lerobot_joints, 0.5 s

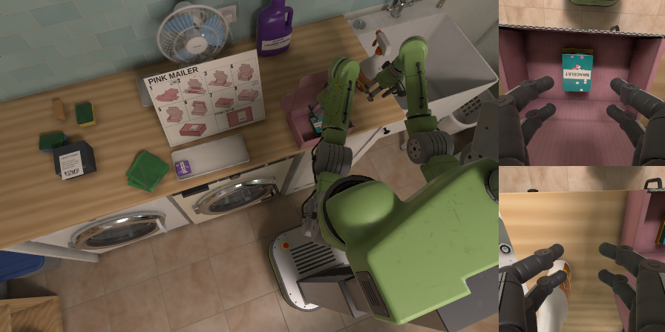R joints 13 -13 80 46 53 -138 -50, 520 -297 1052, 9 0 -100, 1 100 0, 40, tips 18 -28 146, 18 28 147, -18 28 147, -18 -28 147. L joints -32 13 65 23 43 -124 -13, 521 -76 1017, 1 1 -100, -2 100 1, 64, tips 18 40 146, 18 -40 147, -18 -40 146, -18 40 146. Torso joints 830. Base. Camera 45 429 2021, 34 -14 -93, -34 -94 2
{"right_j1.pos": 13.3, "right_j2.pos": -12.9, "right_j3.pos": 80.0, "right_j4.pos": 45.5, "right_j5.pos": 53.5, "right_j6.pos": -137.5, "right_j7.pos": -50.4, "right_grip.pos": 31, "right_thumb_x.pos": 18.2, "right_thumb_y.pos": -28.0, "right_thumb_z.pos": 146.3, "right_index_x.pos": 18.4, "right_index_y.pos": 27.6, "right_index_z.pos": 146.7, "right_middle_x.pos": -18.4, "right_middle_y.pos": 28.1, "right_middle_z.pos": 146.6, "right_ring_x.pos": -18.4, "right_ring_y.pos": -27.6, "right_ring_z.pos": 146.5, "left_j1.pos": -32.0, "left_j2.pos": 12.7, "left_j3.pos": 65.0, "left_j4.pos": 22.5, "left_j5.pos": 43.0, "left_j6.pos": -124.3, "left_j7.pos": -13.5, "left_grip.pos": 51, "left_thumb_x.pos": 18.5, "left_thumb_y.pos": 40.1, "left_thumb_z.pos": 146.4, "left_index_x.pos": 18.4, "left_index_y.pos": -40.2, "left_index_z.pos": 146.6, "left_middle_x.pos": -18.4, "left_middle_y.pos": -40.4, "left_middle_z.pos": 146.2, "left_ring_x.pos": -18.4, "left_ring_y.pos": 39.8, "left_ring_z.pos": 146.3, "t1.pos": 829.8, "forward.pos": 0.0, "left.pos": 0.0, "turn_left.pos": 0.0}

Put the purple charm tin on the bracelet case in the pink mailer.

{"right_j1.pos": 13.4, "right_j2.pos": -12.9, "right_j3.pos": 80.1, "right_j4.pos": 45.4, "right_j5.pos": 53.6, "right_j6.pos": -137.7, "right_j7.pos": -50.4, "right_grip.pos": 31, "right_thumb_x.pos": 18.2, "right_thumb_y.pos": -28.1, "right_thumb_z.pos": 146.3, "right_index_x.pos": 18.4, "right_index_y.pos": 27.6, "right_index_z.pos": 146.6, "right_middle_x.pos": -18.4, "right_middle_y.pos": 28.2, "right_middle_z.pos": 146.6, "right_ring_x.pos": -18.4, "right_ring_y.pos": -27.6, "right_ring_z.pos": 146.5, "left_j1.pos": -20.7, "left_j2.pos": -2.3, "left_j3.pos": 77.7, "left_j4.pos": 27.0, "left_j5.pos": 46.0, "left_j6.pos": -128.5, "left_j7.pos": -5.7, "left_grip.pos": 50, "left_thumb_x.pos": 18.5, "left_thumb_y.pos": 39.6, "left_thumb_z.pos": 146.4, "left_index_x.pos": 18.4, "left_index_y.pos": -39.5, "left_index_z.pos": 146.6, "left_middle_x.pos": -18.4, "left_middle_y.pos": -40.5, "left_middle_z.pos": 146.2, "left_ring_x.pos": -18.4, "left_ring_y.pos": 39.1, "left_ring_z.pos": 146.2, "t1.pos": 828.9, "forward.pos": 0.1, "left.pos": -0.1, "turn_left.pos": 0.0}
